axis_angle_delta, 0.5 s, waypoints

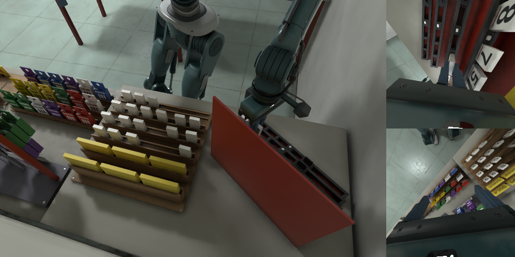R 416 26 374, 0 0 -100, 0 100 0, 110. L 206 600 160, -1 0 -100, 100 -6 -1, 10. Base. Camera 548 776 695, -33 -44 -84, -76 65 -4

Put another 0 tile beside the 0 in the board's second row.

left position: 0.0 0.0 -1.4; rotation: -0.33 -0.34 0.88 0.2; gripper: 0.0
base: 0.0 0.0 0.0
